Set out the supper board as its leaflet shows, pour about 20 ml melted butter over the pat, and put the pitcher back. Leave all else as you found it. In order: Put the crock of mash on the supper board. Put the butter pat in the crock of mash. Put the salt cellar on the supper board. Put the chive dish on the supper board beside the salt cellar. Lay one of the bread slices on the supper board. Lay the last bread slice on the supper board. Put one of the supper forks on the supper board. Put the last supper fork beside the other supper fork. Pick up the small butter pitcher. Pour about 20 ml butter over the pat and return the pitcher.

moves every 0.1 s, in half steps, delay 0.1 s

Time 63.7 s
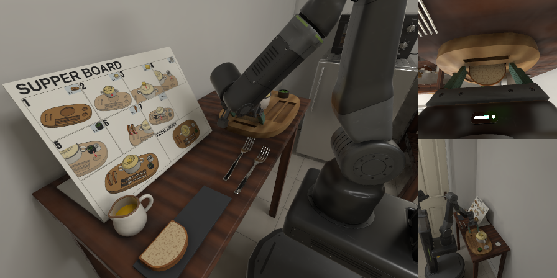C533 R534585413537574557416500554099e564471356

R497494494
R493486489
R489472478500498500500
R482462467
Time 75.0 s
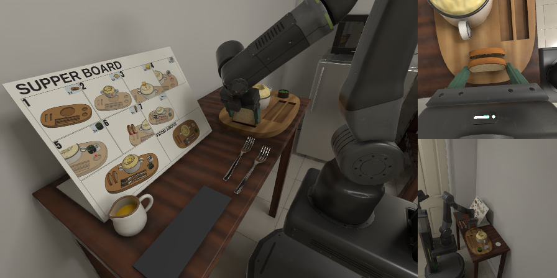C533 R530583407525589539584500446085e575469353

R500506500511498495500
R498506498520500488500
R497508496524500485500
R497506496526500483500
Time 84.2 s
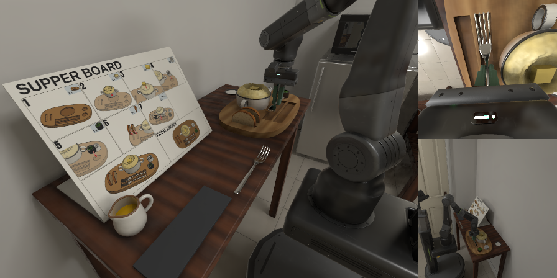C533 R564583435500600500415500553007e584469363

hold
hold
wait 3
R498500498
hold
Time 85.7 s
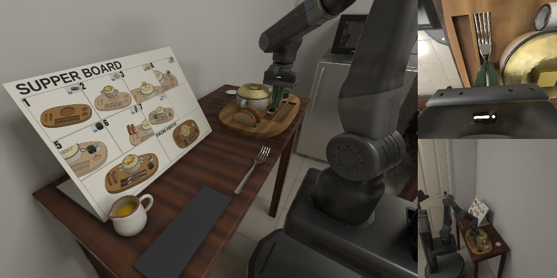C533 R564585435500600500416500554007e583469365

R500514498
R500514498
R500512500
R500510498
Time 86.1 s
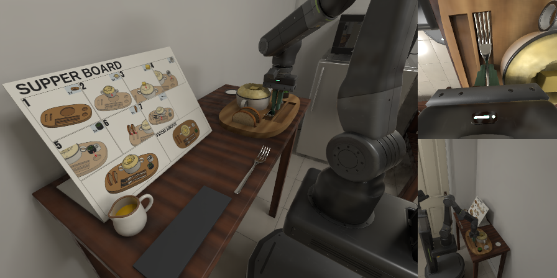C533 R564587435500600500416500554007e582469367

hold
R500502500500500500514
R500500500500500500504
hold
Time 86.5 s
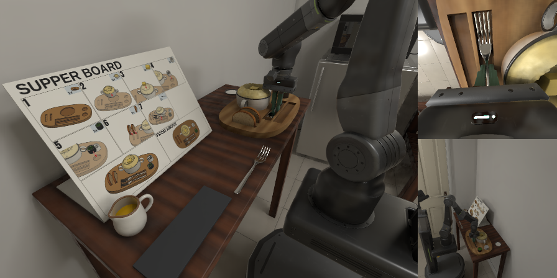C533 R564589435500600500416500554007e582470367

hold
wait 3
R500496500
R498488498
R498478498
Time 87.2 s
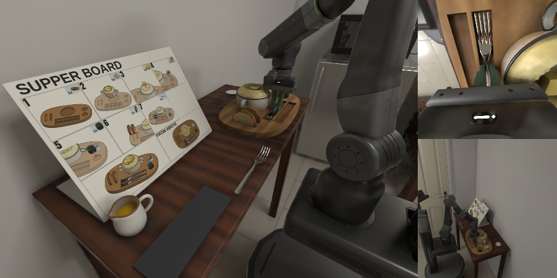C533 R564588435500600500416500554010e582469367

R495460493500492500500
R488446486500484500500
R475444473500468500500
R463452459500450500500
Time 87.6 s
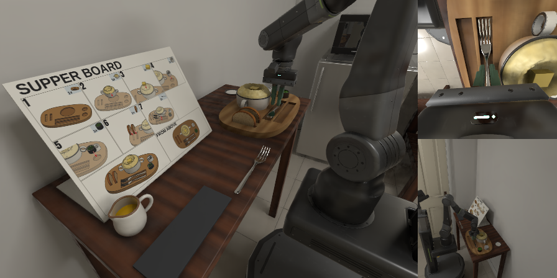C533 R562579434500600500411500546011e586468359

R452468448500434500500
R447482441500426500503
R446490437500422500500
R446492435500420500505
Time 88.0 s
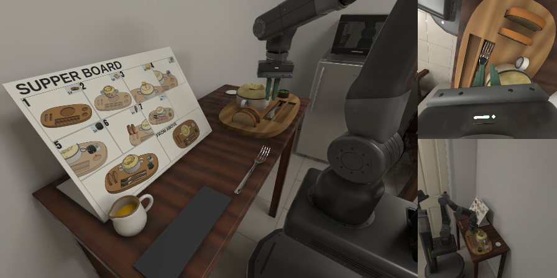C533 R552573422500600501400500499011e590467351

R450492433498420500500
R452494433498420500500
R456498432498420500500
R461500428498420500504
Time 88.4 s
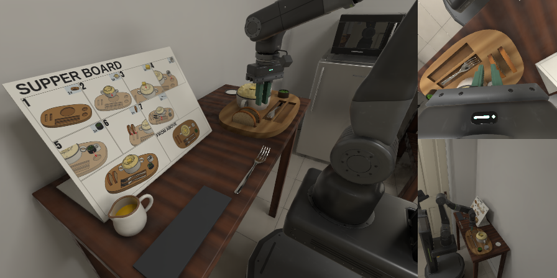C533 R541571408501600501418501443016e595467347

R465502427498422502500
R467508425498422502500
R471512424500420502500
R476514422500420500500
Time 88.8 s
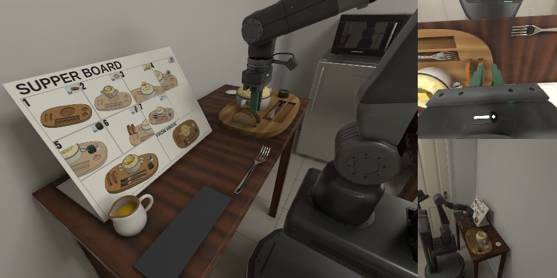C533 R535572394500600500457501410020e599468346

R480516421498420500500
R482516421498420500503
R488516420498420500500
R490516416498420502500
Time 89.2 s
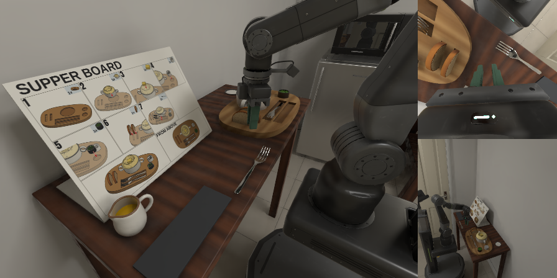C533 R530575377501600501515501401020e603468347

R492516416498422502500
R494516419498424500500
R495518429498434500500
R495520443498448500500
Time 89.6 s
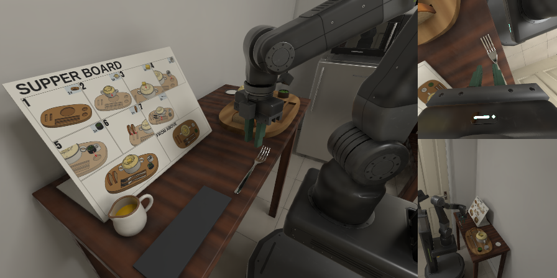C533 R529578360500600501567500425023e605468350

R498520466498468500500
R500520484498484500500
R499518494
R498514498
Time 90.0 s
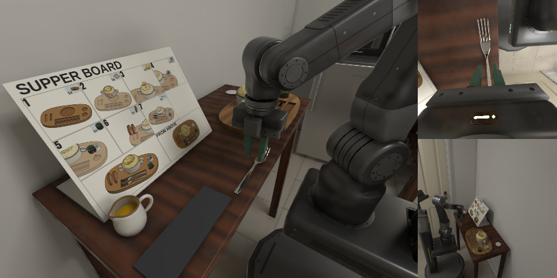C533 R529582352500600500584500446023e602468351

R500508500500500502500
hold
hold
hold
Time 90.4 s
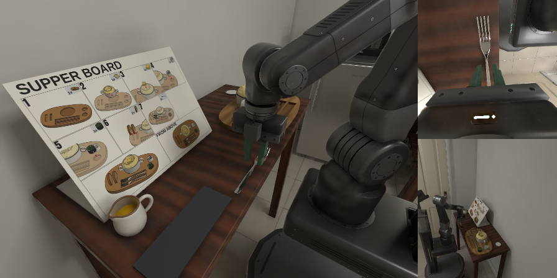C533 R529584351500600500584500446023e601468351

hold
R500500502
hold
R500500502
hold
hold
R500500500500500500494
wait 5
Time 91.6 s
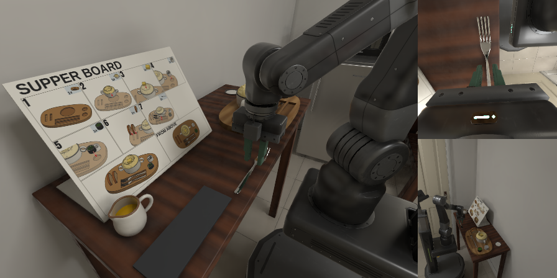C533 R529584351500600500584500446023e601468351

hold
R500504500
R498510500
R498518500
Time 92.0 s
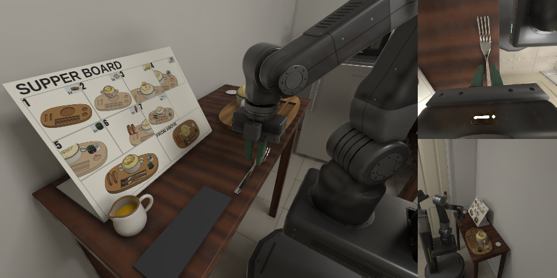C533 R528585351500600500584500446017e600468350

R498522500
R500524500
R500520500
R500514500
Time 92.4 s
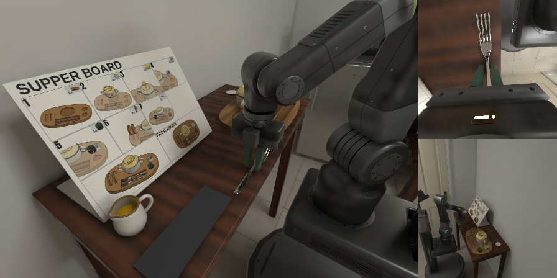C533 R528589351500600500584500446017e596467350

R500508500500502500483
R500504500
R500502500
hold
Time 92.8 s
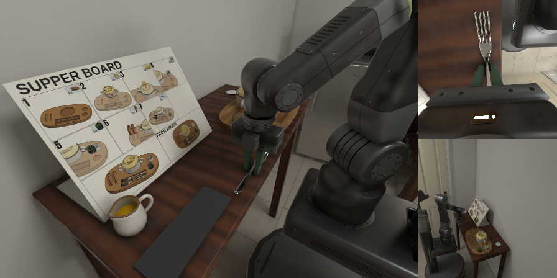C533 R528591351500600500584500446011e594467349

hold
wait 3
R500492502
R501484504500502500500
R504474515500514500500
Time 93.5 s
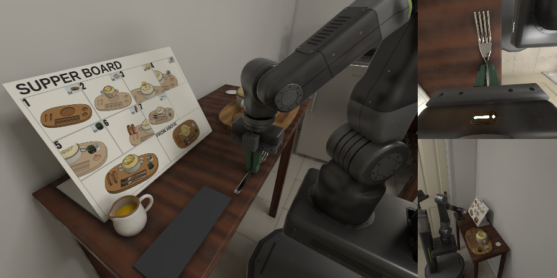C533 R528591351500600500584500446007e594467349

R504466531500528500500
R508464551500546500500
R512464568500562500500
R515466576500572498500
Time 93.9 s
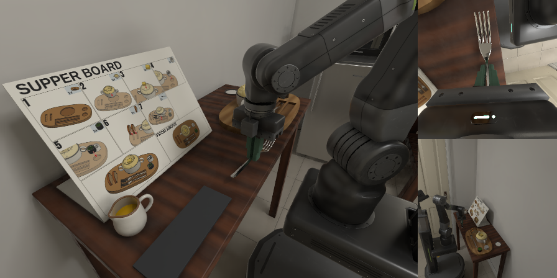C533 R529584358500600500571500430007e601468350

R516468581502576498500
R518470581502578498500
R522470579502578498500
R524468578502578500500
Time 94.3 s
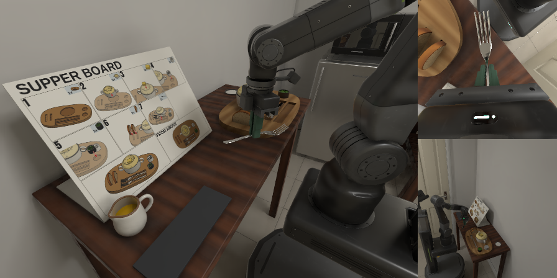C533 R533577376500600499517499401007e605468346

R527468576502578500500
R531470574502578498500
R533470573500578498500
R537472571500578498500
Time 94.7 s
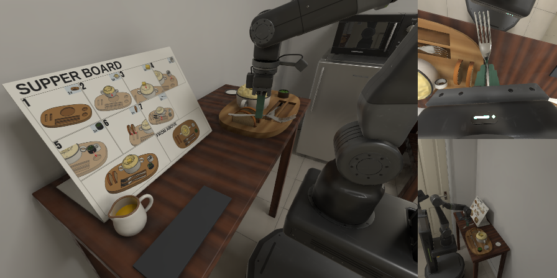C533 R539570392500600500460500408007e604468342

R542474570502578498500
R544476566502578498500
R549478563500578498500
R553484561500578498500
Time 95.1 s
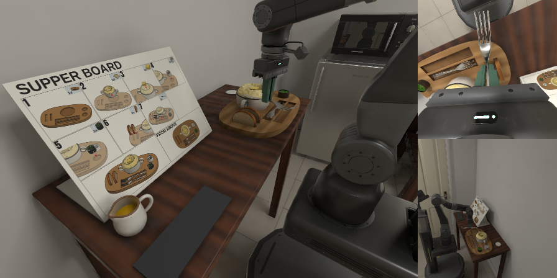C533 R548564407500600500417500445007e601468341

R555494561502578498500
R557512560502578500500
R559528558500578500500
R560548554500576498500
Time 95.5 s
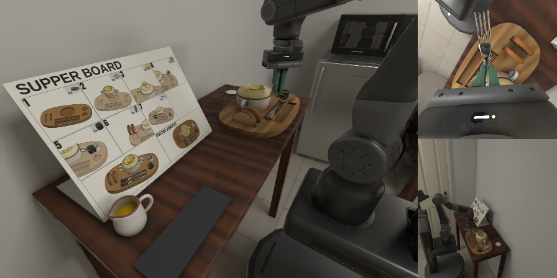C533 R560565419499600500400499499007e595468344

R558562552500572498500
R549564543502560498500
R538558531502546498500
R522544517500526498500
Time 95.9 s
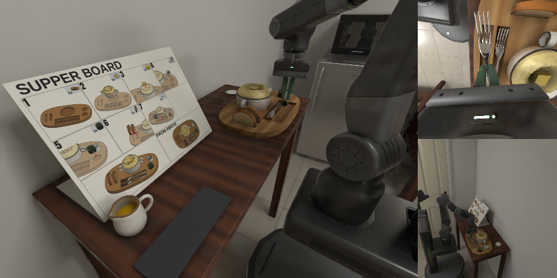C533 R571577429500600500411500546007e589468355

R509532507500512500500
R502520500
R500512498
R500506500
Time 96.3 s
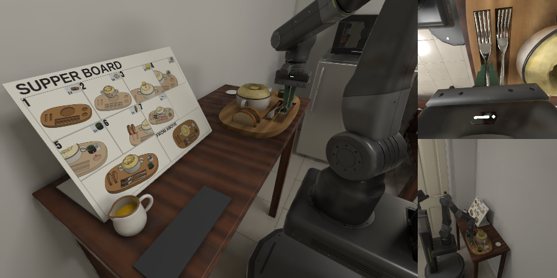C533 R573583431500600500416500554007e587468359

hold
hold
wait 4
R498498498
hold
